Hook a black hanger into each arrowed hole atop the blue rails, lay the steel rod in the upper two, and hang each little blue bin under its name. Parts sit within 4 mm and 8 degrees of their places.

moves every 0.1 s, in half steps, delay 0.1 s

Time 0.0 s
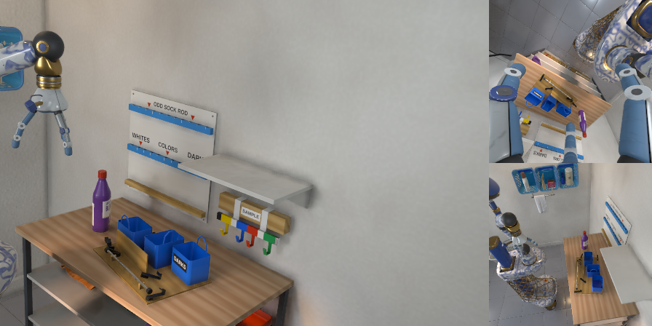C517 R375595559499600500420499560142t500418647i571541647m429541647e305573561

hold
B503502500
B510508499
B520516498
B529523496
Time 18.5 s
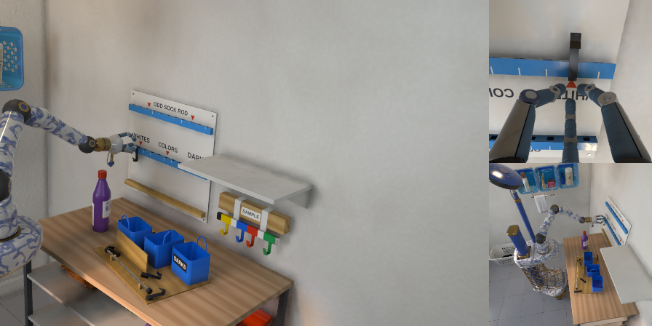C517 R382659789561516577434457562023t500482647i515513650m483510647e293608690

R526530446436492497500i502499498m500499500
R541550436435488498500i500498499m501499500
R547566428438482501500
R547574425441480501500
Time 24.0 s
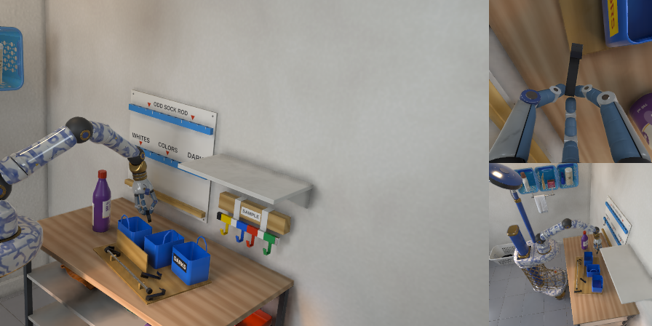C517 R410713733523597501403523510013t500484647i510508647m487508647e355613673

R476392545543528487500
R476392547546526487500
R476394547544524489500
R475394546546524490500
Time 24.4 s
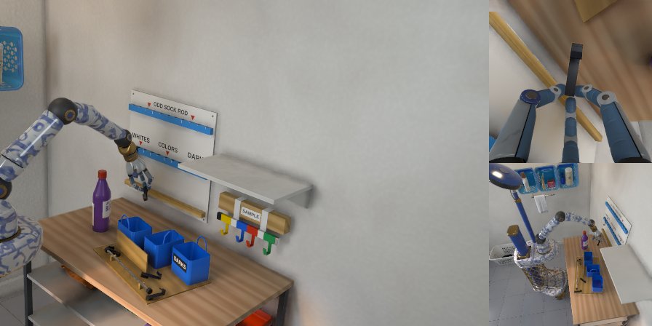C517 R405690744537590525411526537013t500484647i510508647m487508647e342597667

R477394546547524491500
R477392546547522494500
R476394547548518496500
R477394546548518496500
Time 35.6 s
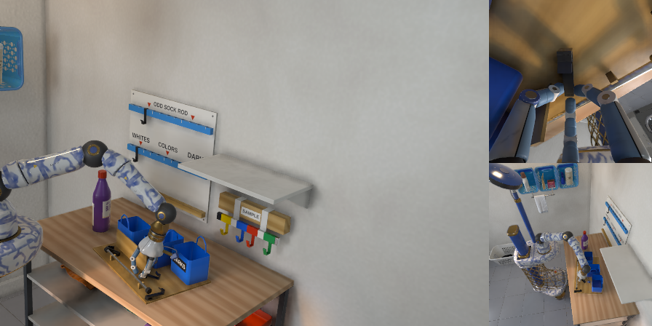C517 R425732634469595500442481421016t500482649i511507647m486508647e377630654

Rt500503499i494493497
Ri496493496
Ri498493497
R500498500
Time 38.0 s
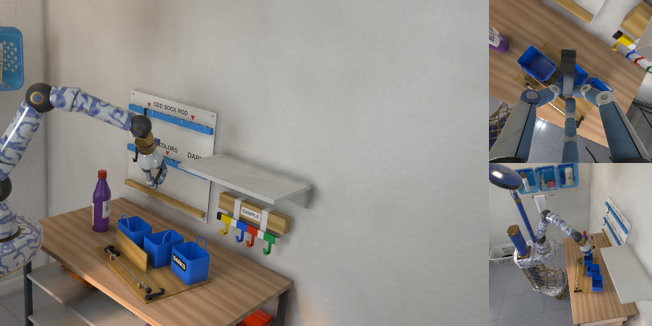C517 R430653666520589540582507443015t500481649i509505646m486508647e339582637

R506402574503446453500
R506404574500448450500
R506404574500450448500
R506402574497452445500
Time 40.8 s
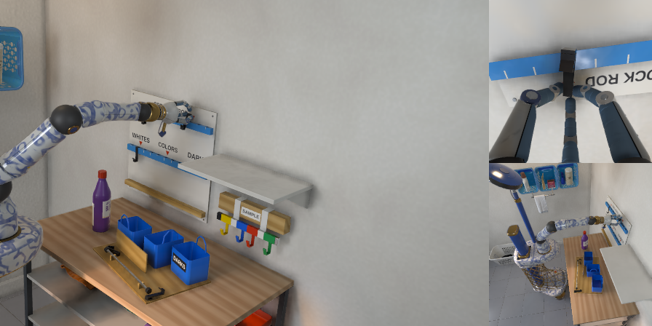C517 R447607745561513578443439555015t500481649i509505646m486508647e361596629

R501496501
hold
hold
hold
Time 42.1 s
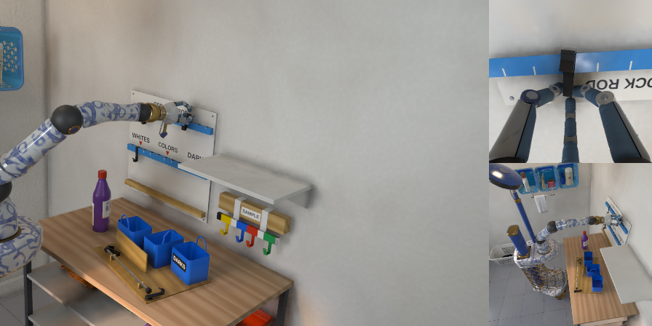C517 R447608745563513577439447559015t500481649i509505646m486508647e362596630

R497516500490502490500
R497516500
R501512501
hold
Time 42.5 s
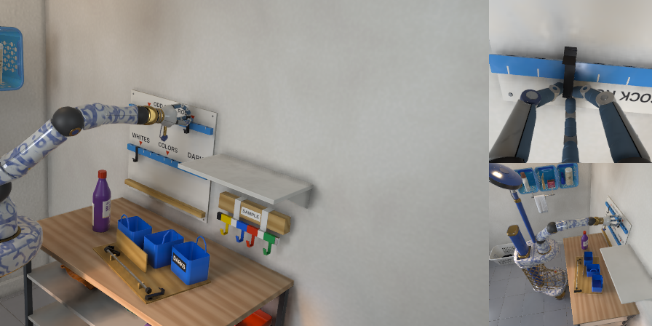C517 R446611745565512575435458563014t500481649i508506646m486508647e363597629

R503508503
hold
hold
R503498503
R501488501
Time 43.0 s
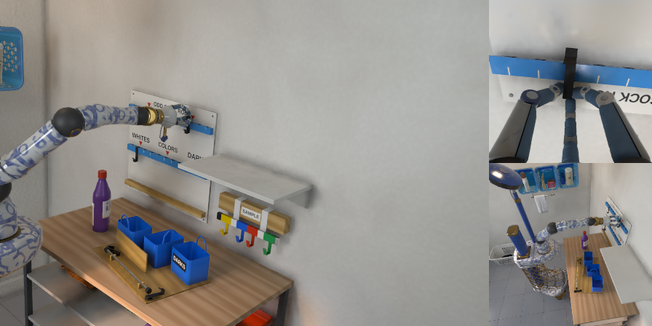C517 R446611745565512575435458563013t500482649i507506645m486508647e363598629

hold
R500494500
hold
hold
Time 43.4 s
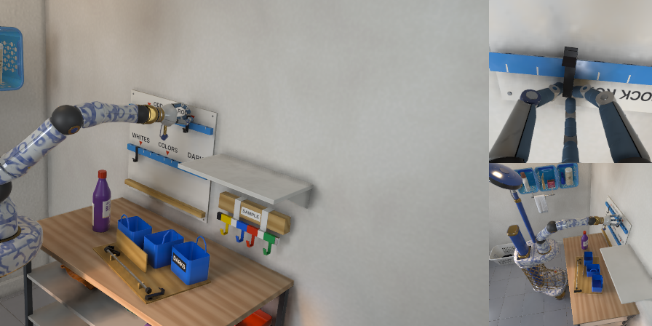C517 R447610745565513575435457563014t500481650i508505646m486508647e361596630

hold
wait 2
R501498504499510499500
R505496509496518496500e489494527
R503502509496514496500e497500520
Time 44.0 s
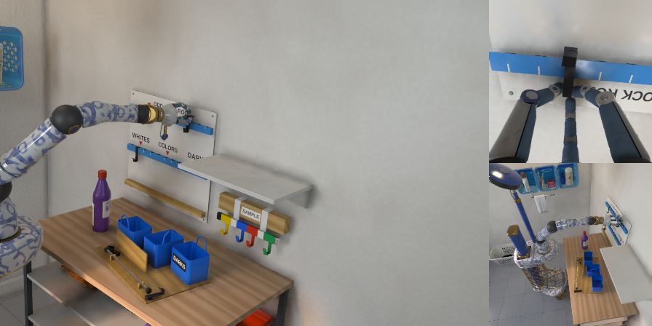C517 R447609745567513573437458565014t500481650i509505646m486508647e361596631

R500510503499508499500
R500514497
R497512497
R499508499
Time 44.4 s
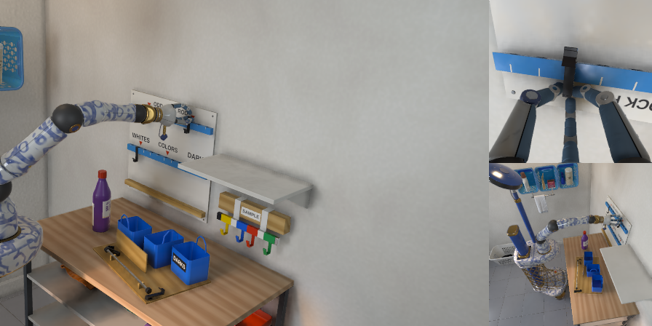C517 R447611746572513568441460570014t500481650i509505646m486508647e361596634

hold
hold
hold
R499498499
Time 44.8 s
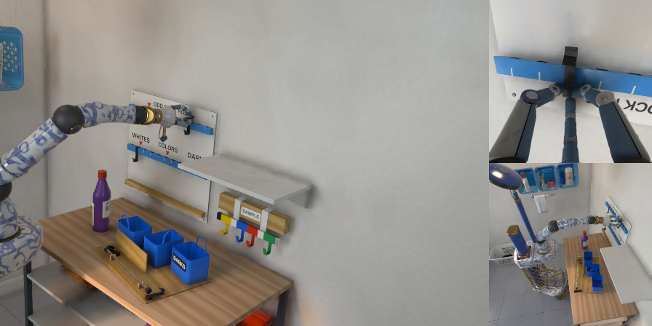C517 R447612746572513568441460570014t500481650i509505646m486508647e361596633

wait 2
R499498499t500502499i501500500
R499496499t500501500i499500500
R497496497t500499500i501500500m499501500
R496496496t500498500i501500500m498501500
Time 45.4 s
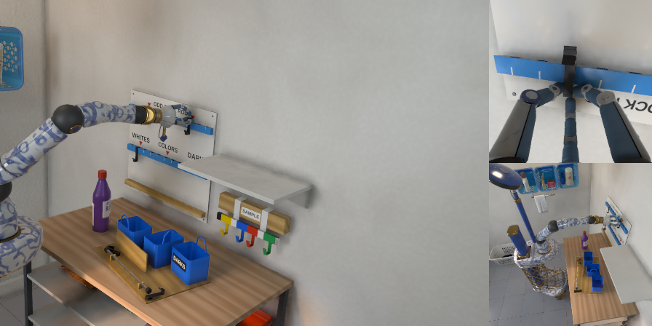C517 R447612746572513568441460570016t500480650i509507647m486508647e361596633

R486494483t500497499i502500499m497502500
R474490467t500497499i502501499m497502500
R466486455t500494499i509504500m493504500
R465486454t500497499i509505501m495503500e472472453
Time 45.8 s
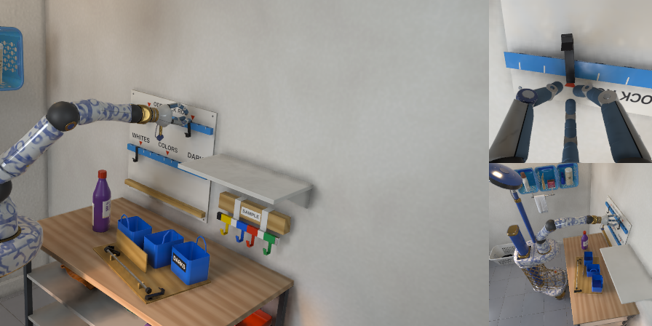C517 R443610741572513568441460570022t500477649i512507646m483510647e358593629

R471488464t500500498m498501500
R481490474
R492494488t500502499
hold
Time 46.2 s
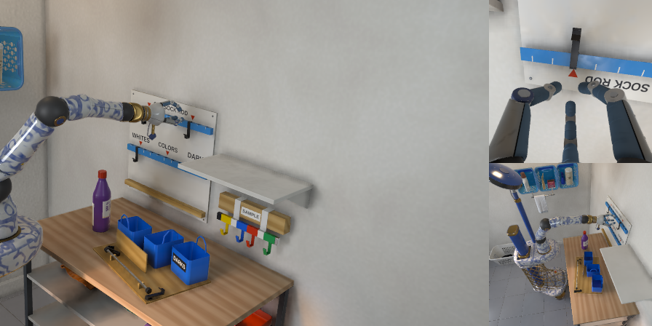C517 R438608734572513568441460570031t500476647i520511647m480512647e353588621

hold
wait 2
R497502500501500501500
R494510500503498506500e494498500
R490520498505498514500e487492504
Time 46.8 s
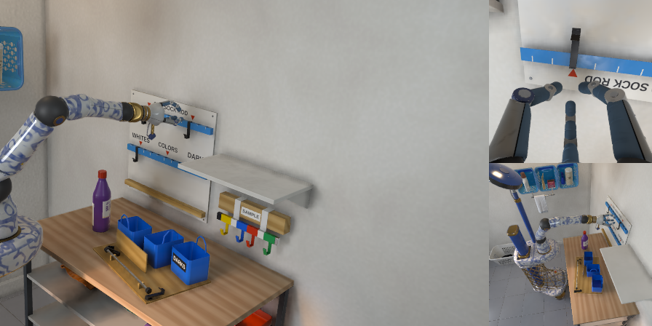C517 R437608734572513568441459570031t500477647i520512647m480512647e352588621

R484532498508498523500e479486506
R482542492510498531500e471480508
R481550485513500540500e464478509
R478558474516504549500e457476510
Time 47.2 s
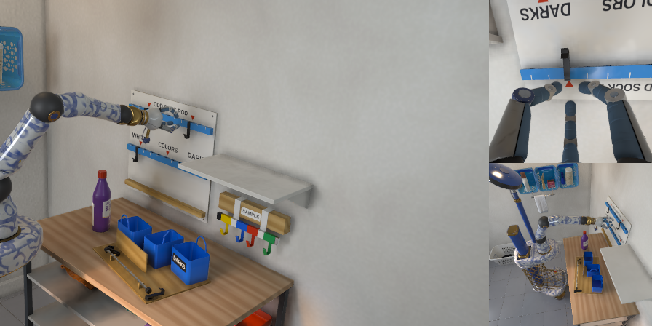C517 R434616733568521570450443565031t500477647i520512647m480512647e348586622

R476564463515510557500e450474511
R476566448515516563500e445472511
R476564434518524566500e440472512
R475560421519532570500e435474512
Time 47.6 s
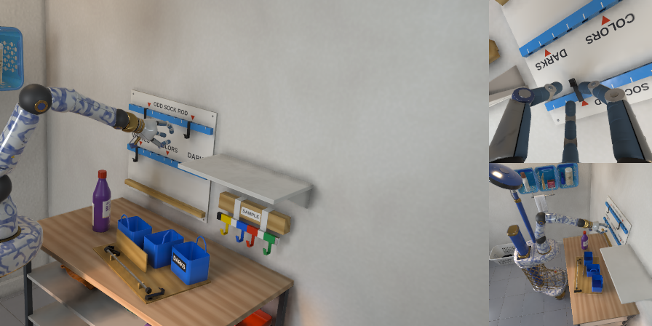C517 R429630724561539568485421559030t500477647i520512647m480512647e339581623

R473556410521538571500
R470548402519544570500
R467538401519548567500
R465530404521552563500
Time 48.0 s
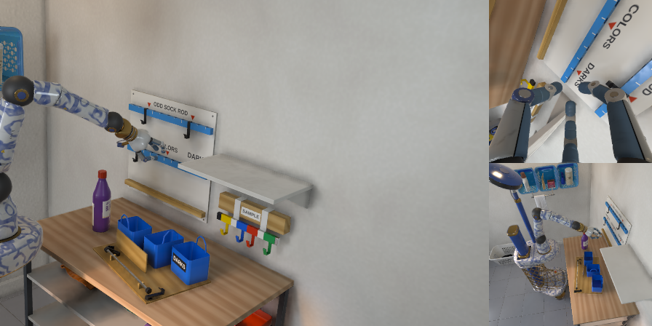C517 R422641704555559559543419541030t500477647i520512647m480512647e326576625

R464524407520554559500
R466518414518550551500
R467514427517544544500
R469508441515538536500
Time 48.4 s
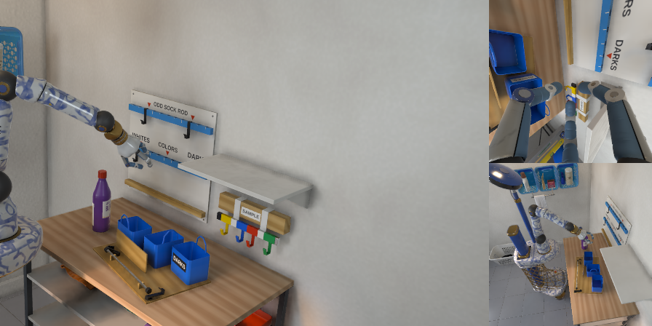C517 R414646685549571550581441505030t500477647i520512647m480512647e313573626

R476504457509530527500
R484504471507520519500
R493502484504512510500
hold
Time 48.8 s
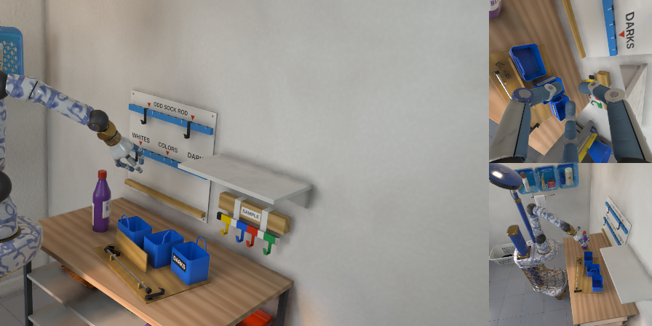C517 R409647677545576547589457484030t500477647i520512647m480512647e307573626

R500500500
hold
hold
R505512485500504503500t500501500i499499500m501499500
R511528468501508507500
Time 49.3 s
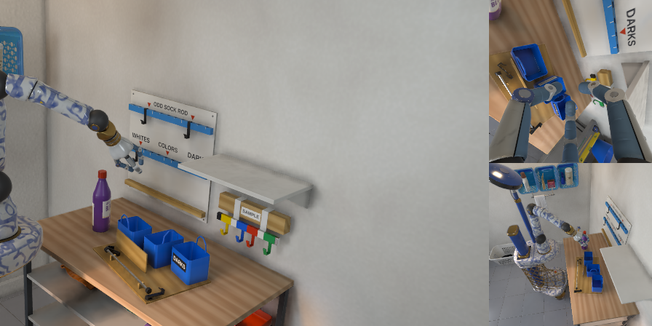C517 R409647677545576546589458483030t500477647i520512647m480512647e307573626

R518546450502514514500t500501500
R522562436504518518500
R526572423505522520500
R529576417505526520500
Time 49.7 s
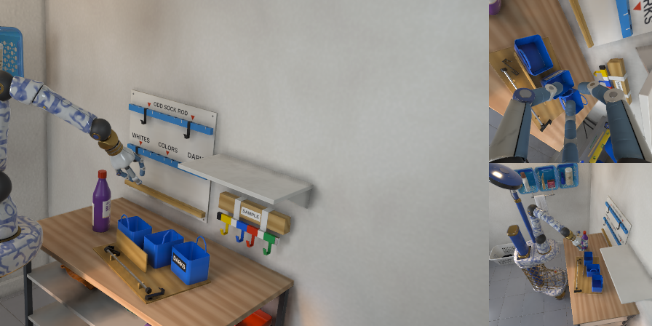C517 R412657667542579543590466473028t500478647i519511647m481511647e313573624

R529578415504526521500
R528578413504526521500
R529578412502528520500
R529578415502528520500
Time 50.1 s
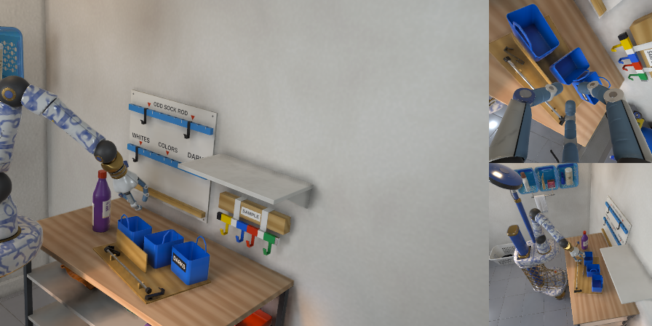C517 R418674648537584539588482455028t500478647i519511647m481511647e326576619

R529578415501528521500
R529578415499528520500
R529578415501528518500
R529578415501528518500
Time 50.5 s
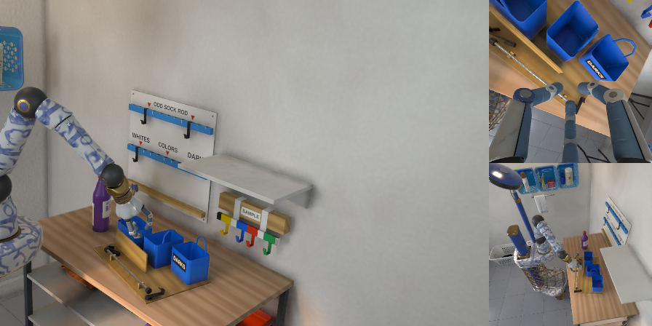C517 R424691629531589533578496438028t500478647i519511647m481511647e342582613

R529578415500530517500
R529578415498530516500
R528574419498528516500
R526568426500526514500
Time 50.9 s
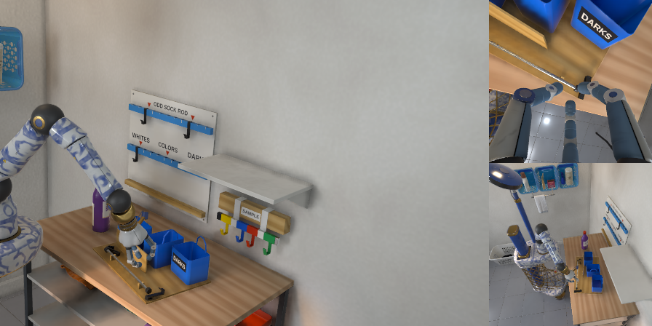C517 R430708611525593528563506423028t500478647i519511647m481511647e357593607

R522558438500522511500
R517546451497518508500
R512532464497514506500
R508520479498508504500
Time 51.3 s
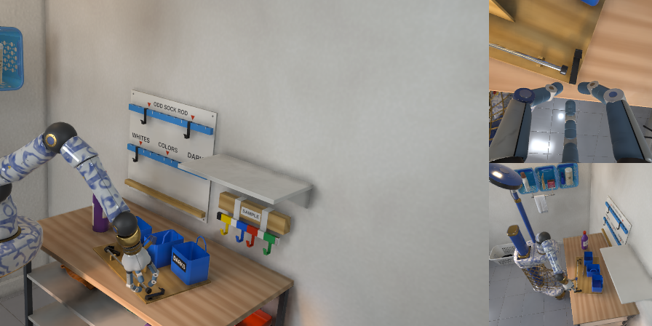C517 R434721597520595524549512413028t500478647i519511647m481511647e367605603

R503508489
hold
hold
hold
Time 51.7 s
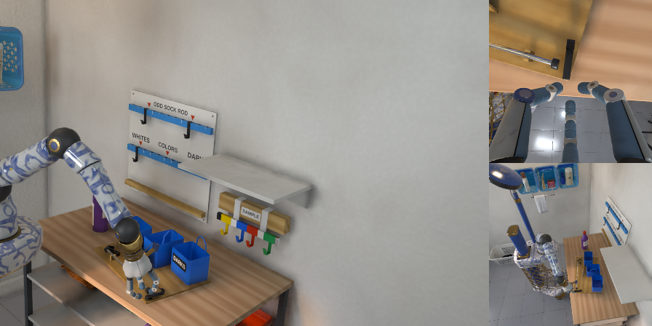C517 R435724594519595523545512412028t500478647i519511647m481511647e369607602

hold
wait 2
R500514508
R498530516501502499500
R500536517
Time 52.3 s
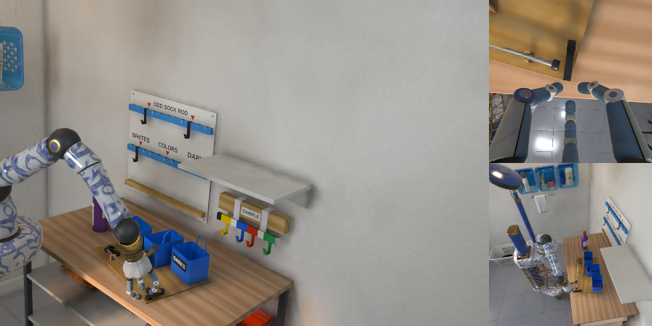C517 R435726595520595523545512412028t500478647i519511647m481511647e369608603

R504534513
R504530510
R504522507
R503512503
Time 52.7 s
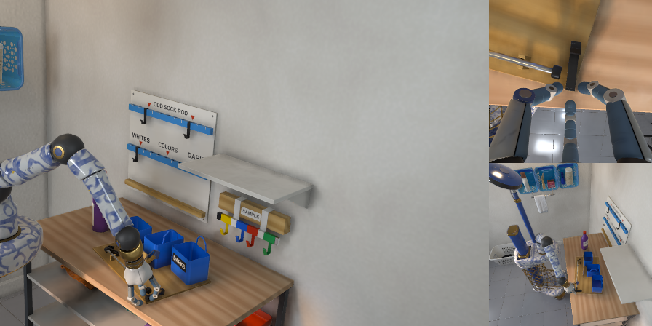C517 R436733597520595523545512411028t500478647i519511647m481511647e372612602

hold
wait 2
Rt500507500i496498501m505498501
hold
Ri496498501m505497500
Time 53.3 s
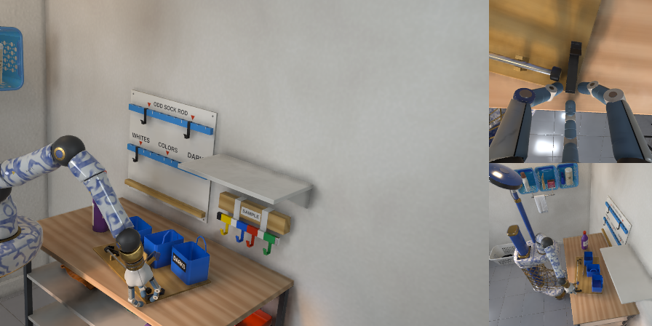C517 R436734598520595523545512411026t500479647i518511647m482511647e372613602

Ri494497499
Ri494497499
Ri493496498
Ri493495497
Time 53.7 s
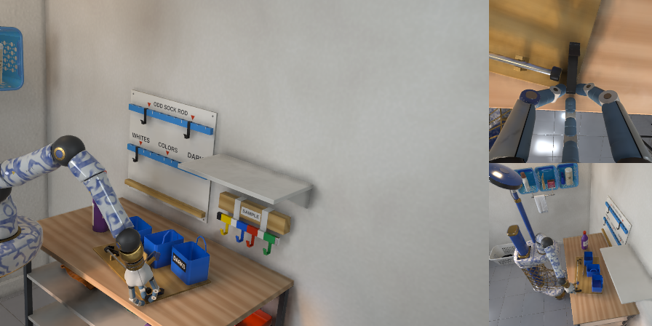C517 R436734598520595523545512411016t500484647i513509648m486508647e372613602

Rt500503498i493493496
Ri493492495
Rt500506497i494491495
Rt500508497
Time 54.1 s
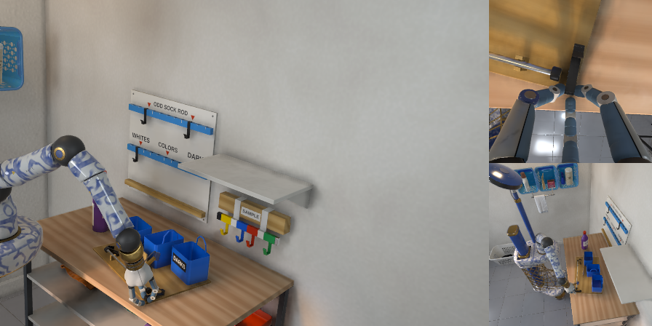C517 R436734598520595523545512411014t500483647i510507647m486508647e372613602

hold
R499496501
R500480500
R500462500500498500500
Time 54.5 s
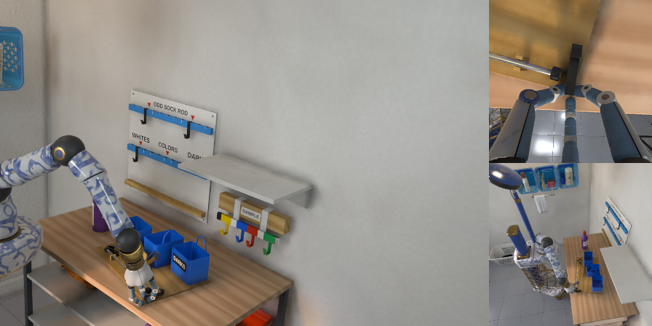C517 R436734598520595523545512411014t500484647i510507647m486508647e372613602

R497444506499492496500
R495434513500480489500
R491442522502460479500
R489456532501444469500
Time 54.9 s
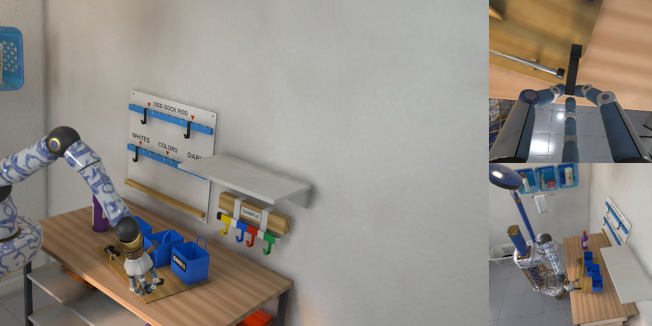C517 R436723599523594524551510415014t500484647i510507647m486508647e367605603

R490464545500438465500
R493462556497438462500
R499456578494442459500
R503450596493446457500
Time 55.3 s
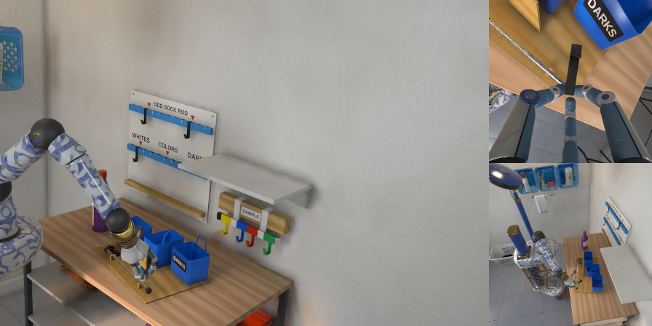C517 R434714609533588535583492445014t500484647i510507647m486508647e358599594

R504448606491448456500
R505446608493448455500
R508446608493450455500
R508446608490452454500
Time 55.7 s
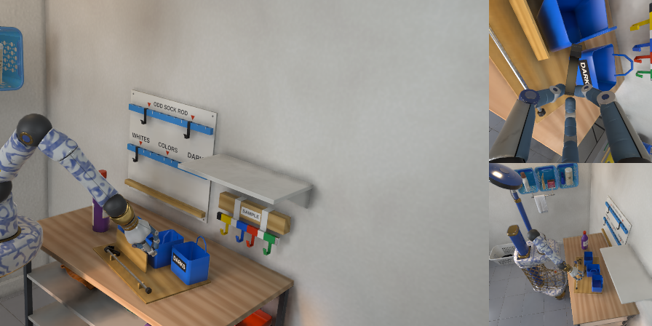C517 R435703631544578545590460481014t500484647i510507647m486508647e351596589

R508446608489454453500
R510446609487456452500
R510448609486458450500
R511448611486460450500
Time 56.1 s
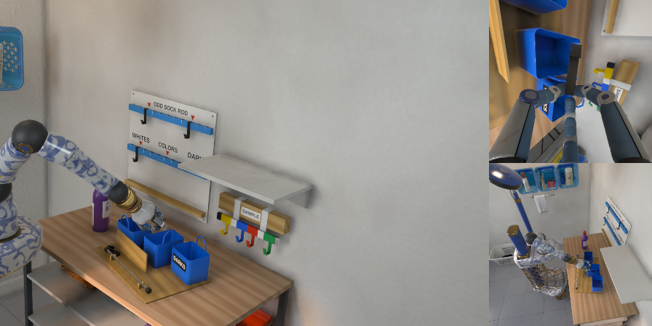C517 R438691654552566555571431515014t500484647i510507647m486508647e352600583

R511448611484464449500
R511448608485466446500
R511450611485468446500
R512450609483468447500
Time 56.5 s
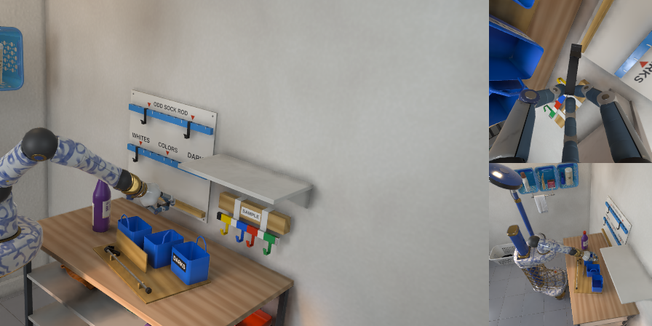C517 R441679678558552562533415541014t500484647i510507647m486508647e359605585

R512450609482470446500
R512452609483470444500
R515456607482472440500e542528554
R518460601478476436500e539528559
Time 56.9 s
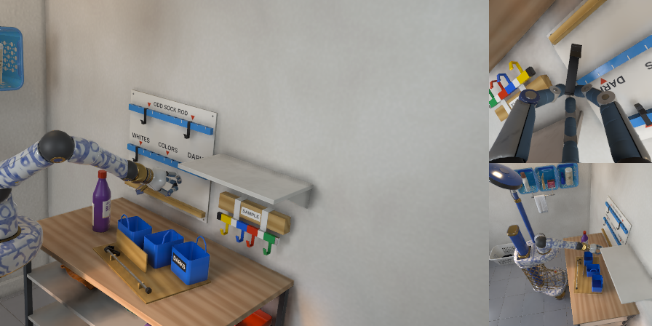C517 R444668702560537570487417555014t500484647i510507647m486508647e367609596

R519466592476480434500
R520472583478484436500
R521478571482486443500
R522482561486490456500
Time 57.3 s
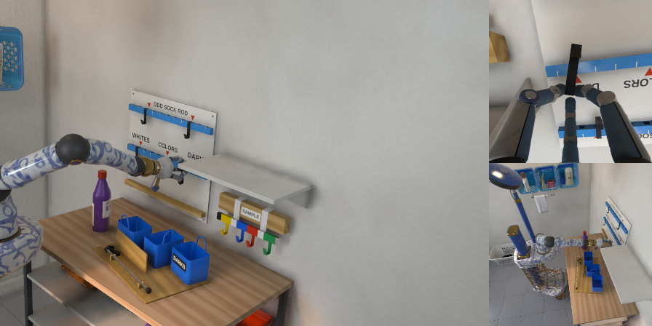C517 R448659723562520575444445562014t500484647i510507647m486508647e375614609

R528486550492496474500
R531486542
R527494532500500500500
R518496522
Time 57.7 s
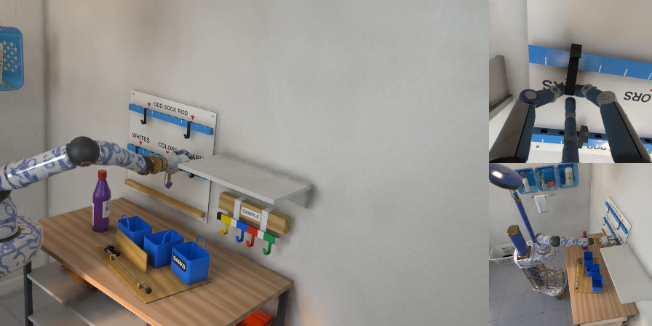C517 R454655734562512577431463562014t500484647i510507647m486508647e378618619

R508500512
hold
hold
R501500499
